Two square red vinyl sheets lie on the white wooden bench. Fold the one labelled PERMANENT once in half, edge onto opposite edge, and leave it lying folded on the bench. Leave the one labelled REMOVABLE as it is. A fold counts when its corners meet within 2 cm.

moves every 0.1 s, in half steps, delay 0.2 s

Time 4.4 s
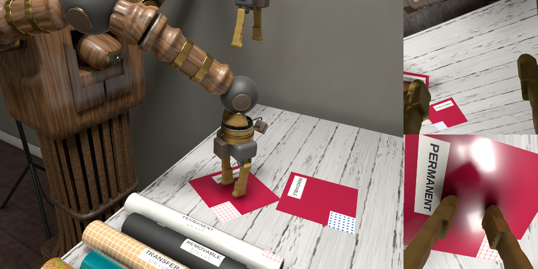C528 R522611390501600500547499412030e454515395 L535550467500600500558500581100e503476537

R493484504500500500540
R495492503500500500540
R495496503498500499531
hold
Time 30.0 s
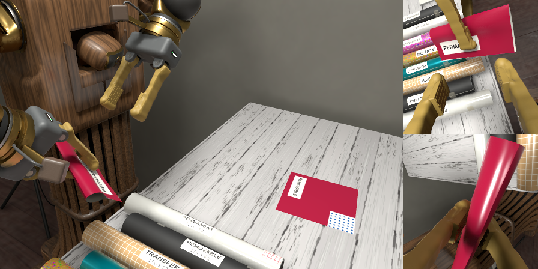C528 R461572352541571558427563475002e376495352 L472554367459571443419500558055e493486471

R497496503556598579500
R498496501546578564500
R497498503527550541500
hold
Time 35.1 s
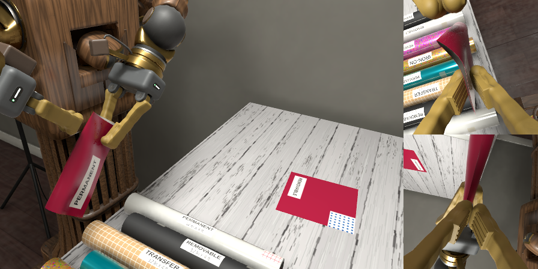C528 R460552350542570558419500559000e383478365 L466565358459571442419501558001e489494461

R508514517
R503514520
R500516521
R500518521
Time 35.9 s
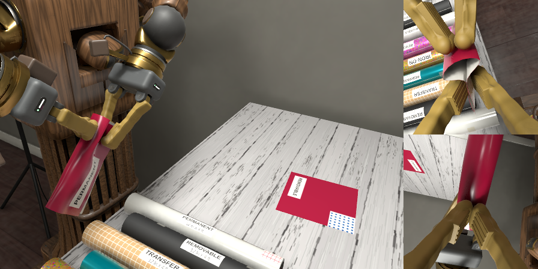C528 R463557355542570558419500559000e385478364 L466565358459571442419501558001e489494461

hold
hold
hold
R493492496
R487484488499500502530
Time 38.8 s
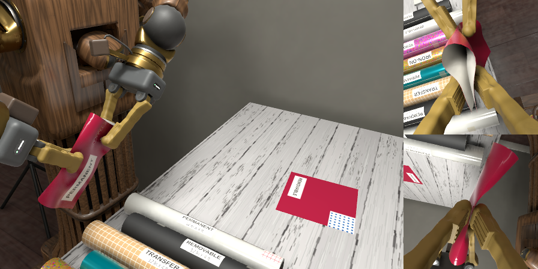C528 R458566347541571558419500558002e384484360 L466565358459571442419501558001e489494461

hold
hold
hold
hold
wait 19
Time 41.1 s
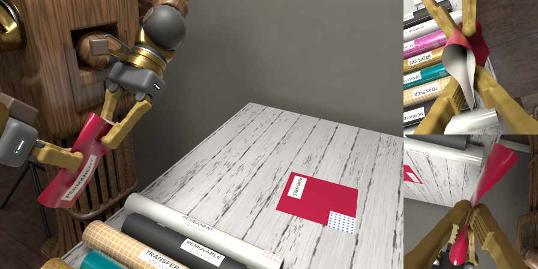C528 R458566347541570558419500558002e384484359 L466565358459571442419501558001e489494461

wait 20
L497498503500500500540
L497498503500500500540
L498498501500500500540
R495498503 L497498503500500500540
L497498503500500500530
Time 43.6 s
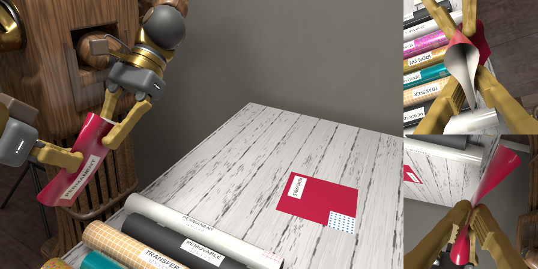C528 R458566347541570558419500558002e384484359 L466565358459571443419501558020e489494461

hold
hold
hold
L502492509500500500510
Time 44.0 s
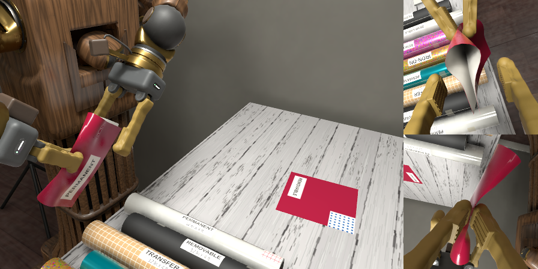C528 R458566347541570558419500558002e384484359 L466565358459571443419501558060e489494461

L508480517
R501504504496498499500 L518464530500500500531
R508516507493494496500 L527448543
R528528519485486494500 L538444563503500497500e534478546
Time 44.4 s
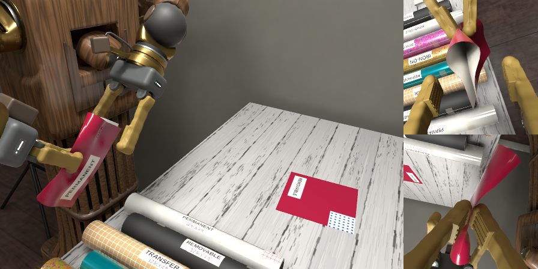C528 R458566347541570558419500558002e384484359 L467563360459571443419501558080e490492463

R552534534478478489500 L550448584511500493500
R573534551470470487500 L559458603518500489500
R586532561467468484500 L566470616523500486500
R589530566467466484500 L568480622524500484500
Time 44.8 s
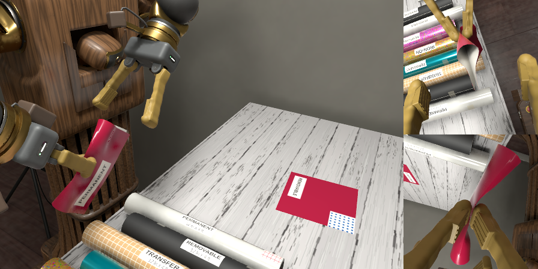C528 R465571351539574555413509549002e390485359 L475555371462574445419501558100e493484473

R590528569467466484500 L571488625526500483500
R592528571467466484500 L571490625527500481500
R592526571466466482500 L571492625527500481500e506476550
R592526571466468482500 L571492625526500483500e509482548
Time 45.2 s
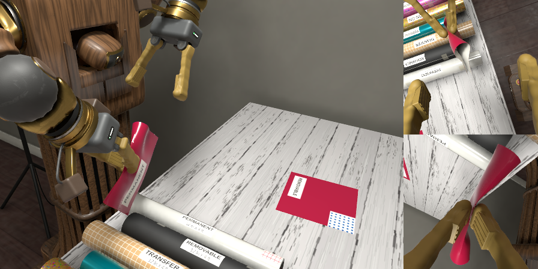C528 R479576361535580548407523529002e402484363 L486553389469584455419501558100e492474485

R592526571466468482500 L571492625526500483500e510486545
R592526571467466484500 L573494628528500483500e506488542
R592528569467466484500 L573492628528500481500e504488537
R590530569467466484500 L573492628528500481500e502492534
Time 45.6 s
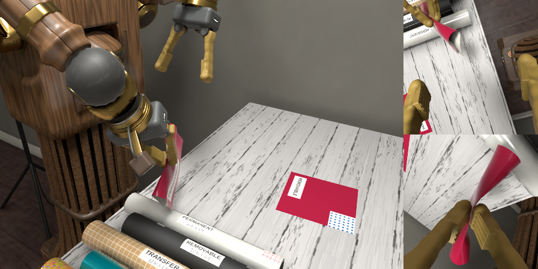C528 R492580370535585540406534510002e411485367 L496552406476590465419501558100e491470494

R590532569468466482500 L573492626527500481500e504494530
R588538570466466482500 L573492626527500481500e502496528
R586542567466466482500 L573492626527500481500e503496524
R576550560468468482500 L573490628527500481500e504498520
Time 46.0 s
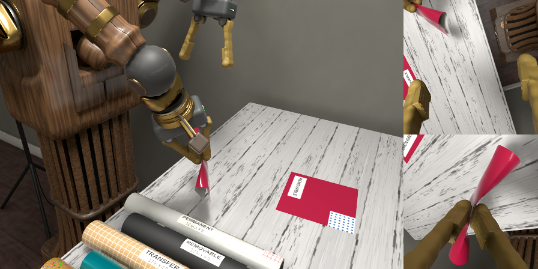C528 R507585380535588532410541486002e425487375 L508551425485596478419501558100e489465504

R562556550471472485500 L573488628526500483500e505500518
R536562532480478484500 L567488618526498483500e507502512
R507560511492486479500 L559488605523498486500
R483556495503494476500 L544492578518498489500
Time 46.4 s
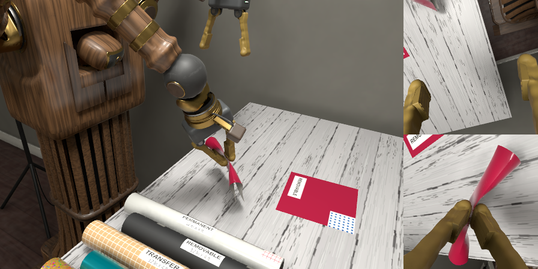C528 R520594390538590522419544462002e439494384 L521549446495600492419501558100e485462514

R470550487509498478500 L526494547
R470540487509500484500
R478528491
R485516495
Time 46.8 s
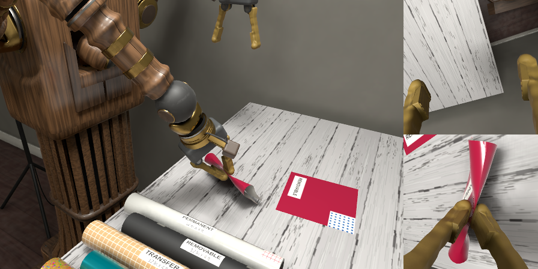C528 R517603389547584526426554461002e435501374 L526548456500600499418500558100e484461516

hold
hold
hold
hold
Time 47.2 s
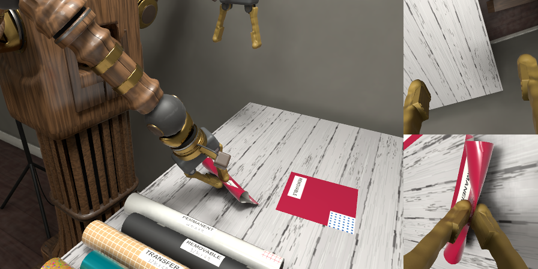C528 R516605388549583527427556461002e434503371 L527548456500600499418500558100e484461516

R498498501500500500533
hold
hold
hold
hold
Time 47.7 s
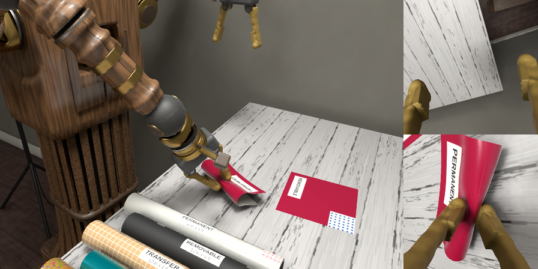C528 R516605388549583527426556461032e434503371 L527548456500600499418500558100e484461516

hold
R488494499496500507505
R476486491487500521500
R465470485480500534515
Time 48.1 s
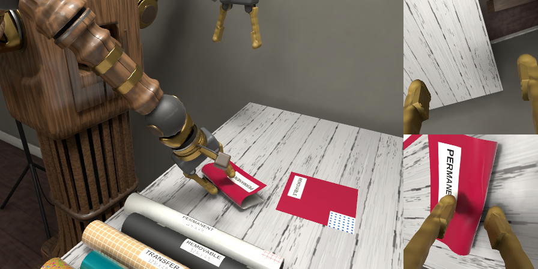C528 R516605388549583527426556461035e434503371 L527548456500600499418500558100e484461516

R463452485475500543500
R474440488474502546521
R494436498473502548500
R517442511473500548530e570528608
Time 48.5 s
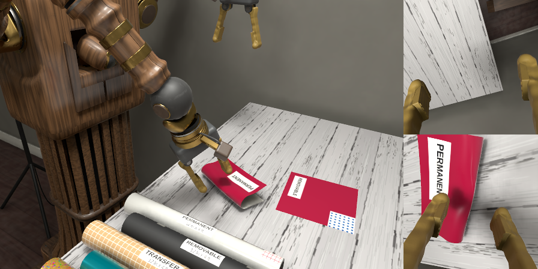C528 R511601386534592518419539457053e437495380 L527548456500600500418500558100e484461516

R532456524473500548500e576566587
R532472524479522542500e567586549
R520486518490562528500e548578512
R508494509495604515500e530564490
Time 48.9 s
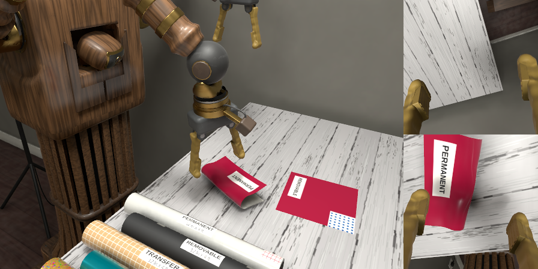C528 R514593387509599505412510453090e445491399 L527548456500600500418500558100e484461516

R499496504498632506500e520548483
R496498501499646502500e517542484
R495498503500650500500e516538488
R495498503500650500500e516538488
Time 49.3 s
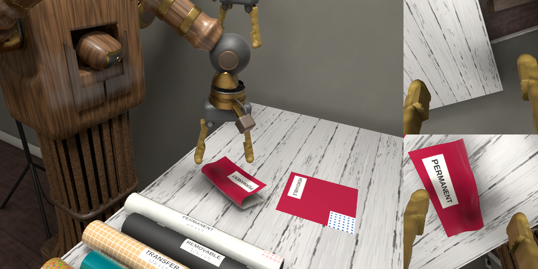C528 R517592388500600500401500514090e449497402 L527548456500600499418500558100e484461516

R495498503500646500500
R495498503500620500500
R497498503501578498500
hold
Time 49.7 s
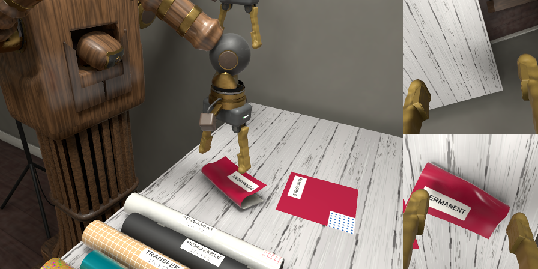C528 R516592388500600500433499574090e449497402 L527548456500600499418500558100e484461516

R495498503500514500500
hold
hold
hold
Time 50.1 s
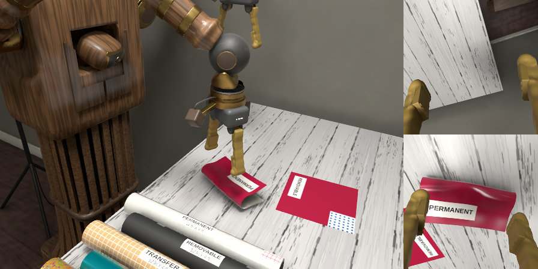C528 R517592388500600501453499588090e450496405 L527548456500600499418500558100e484461516

R498516501500498500500
R500534500499494498500
R500558500498492499500
R500568500499490498500
R498570501
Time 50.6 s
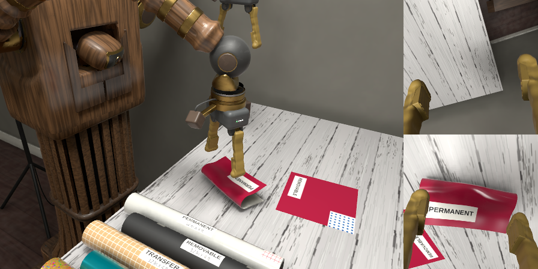C528 R517595388500600500452500588090e451499404 L527548456500600499418500558100e484461516

R498562501
R495552503500498500500
R495542503
R495534503
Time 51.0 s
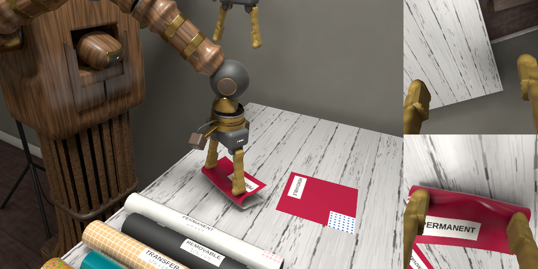C528 R517604388500600500449500586090e453505403 L527548456500600499418500558100e484461516

R495526503
R495518503
R497510503
hold
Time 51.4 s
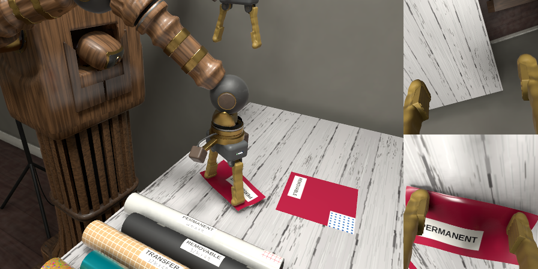C528 R517611388500600500449500586090e455509403 L527548456500600499418500558100e484461516

hold
hold
R495490503
R495474503e503522484
R499448504e498508485
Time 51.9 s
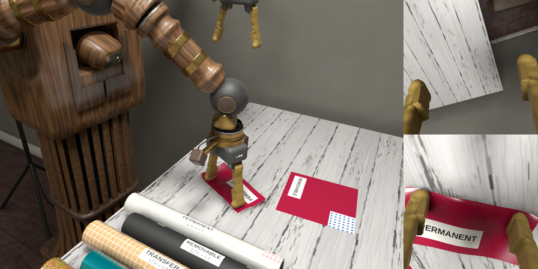C528 R517612388500600500449500586090e455510403 L527548456500600499418500558100e484461516

R504426507500500500510e496500486
R522414519e501510496
R539412530e510530503
R542416533e515542500
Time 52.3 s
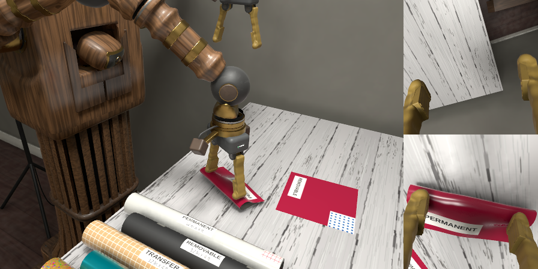C528 R518604388500600500449500586094e453506403 L527548456500600499418500558100e484461516

R533424529e515544498
R518446518
hold
hold
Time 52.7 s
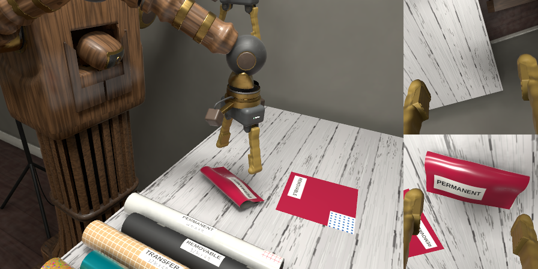C528 R525591393500600500449500586100e453504404 L527548456500600500418500558100e484461516

hold
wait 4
R496498501
hold
hold
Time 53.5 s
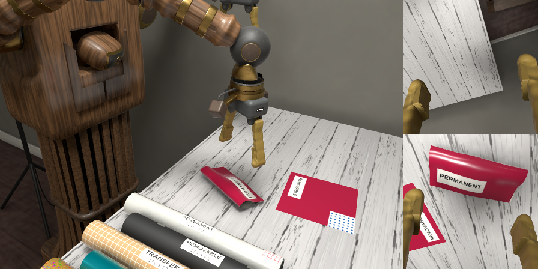C528 R526590393500600500449500586100e453504404 L527548456500600499418500558100e484461516

hold
hold
Re512546487
Re510550472
Re506554458
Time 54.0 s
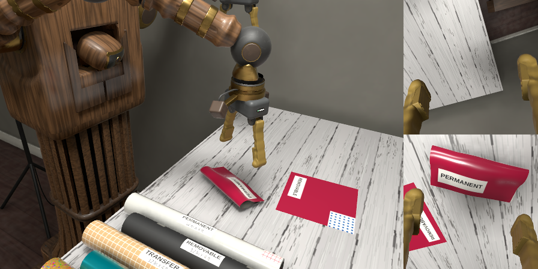C528 R526590393500600500449500586100e453505404 L527548456500600499418500558100e484461516

Re504558451
Re505562454
Re507566456
R494498505e506566464
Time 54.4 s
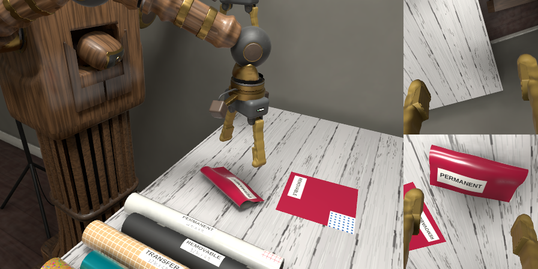C528 R526590393500600500449500586100e452506398 L527548456500600499418500558100e484461516

R500496513e515566486
R509492526e521564513
R519488541e531568536
R526486552e538576555
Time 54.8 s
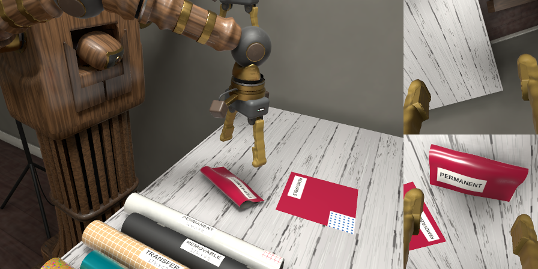C528 R526590393500600500449500586100e451509393 L527548456500600499418500558100e484461516

R524486551e538576561
R518488545e535572558
R507492531e526564545
hold
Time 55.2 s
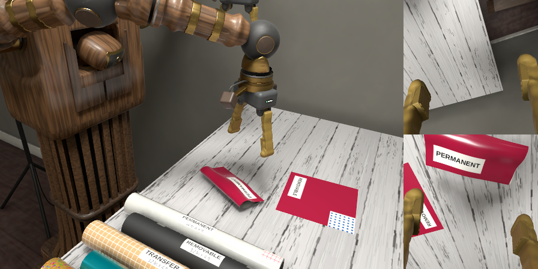C528 R532588401499600500449500586100e455515400 L527548456500600499418500558100e484461516

hold
hold
hold
R486498504
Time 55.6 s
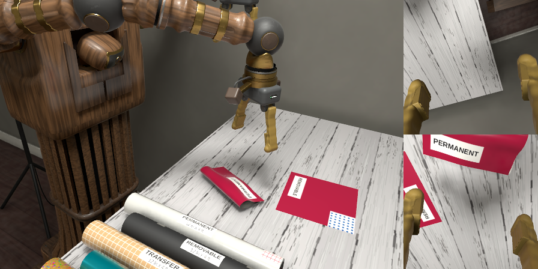C528 R534587403500600500449500586100e456516402 L527548456500600499418500558100e484461516

hold
hold
hold
hold
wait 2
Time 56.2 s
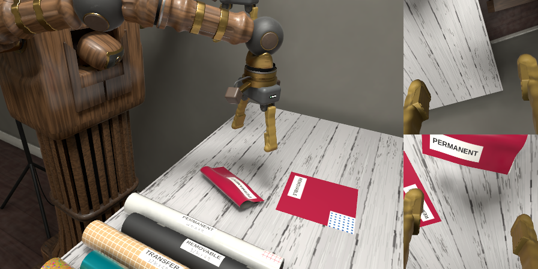C528 R533587403500600500449500586100e456516402 L527548456500600499418500558100e484461516

hold
hold
hold
hold
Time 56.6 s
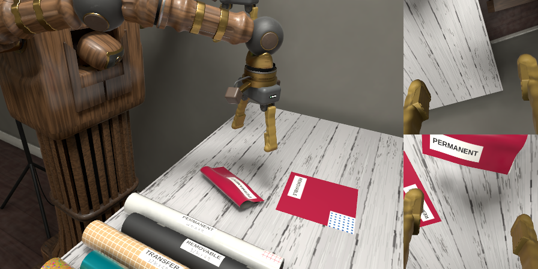C528 R533587403500600500449500586100e456516402 L527548456500600499418500558100e484461516

hold
hold
hold
hold
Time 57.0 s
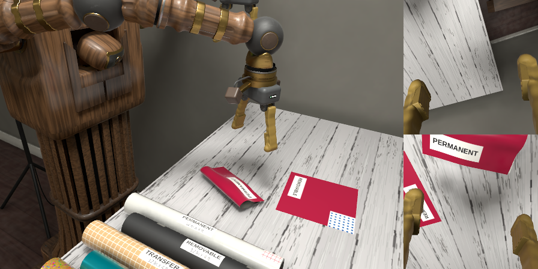C528 R533587403500600500449500586100e456516402 L527548456500600499418500558100e484461516

done
